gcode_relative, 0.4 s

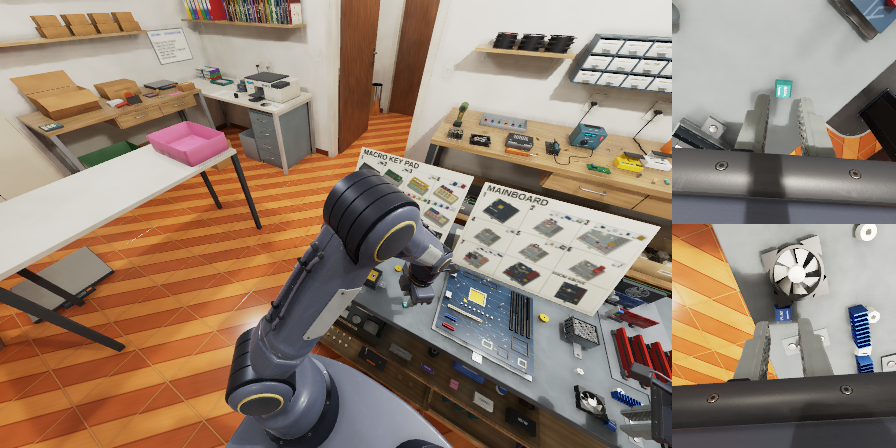R 387 -488 54, 1 0 -100, 97 -22 1, 24. L 424 7 54, 0 0 -100, -83 -56 0, 24. Base. Camera 43 39 695, 60 35 -71, 50 -86 0

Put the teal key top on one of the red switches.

T2 G91 G1 X0.4 Y0.2 Z-7.6
